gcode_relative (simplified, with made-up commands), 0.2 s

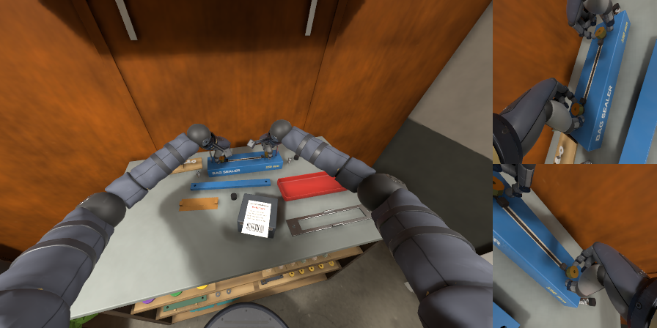R 713 -98 70, 10 -16 -98, 94 32 4, 17, tips 15 24 124, 15 70 125, 7 43 72, -9 40 64, -21 39 57. L 679 107 73, 14 14 -98, -84 54 -4, 18, tips 15 -24 124, 15 -70 126, 6 -43 73, -10 -40 64, -22 -41 57. Base. Head 0 43. Camera 133 -1 548, 73 0 -68, 0 -100 0

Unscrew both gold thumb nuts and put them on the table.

T1 G91 G1 X0.6 Y0.8 Z0.1 A-0.2 B-0.5 C-18.9 S14.0
T1 M100 (thumb) 0.0 3.6 0.0
T1 M100 (index) -0.1 -3.1 -0.1
T1 M100 (middle) 0.0 0.0 1.5
T1 M100 (ring) 0.0 -0.8 1.2
T1 M100 (little) -0.5 0.1 1.9
T2 G91 G1 X0.2 Y0.0 Z0.5 A0.1 B0.1 C-18.5 S15.0
T2 M100 (thumb) -0.2 -2.2 1.0
T2 M100 (index) 0.1 2.9 0.0
T2 M100 (ring) -0.5 -0.4 1.5
T2 M100 (little) 0.9 2.0 1.6
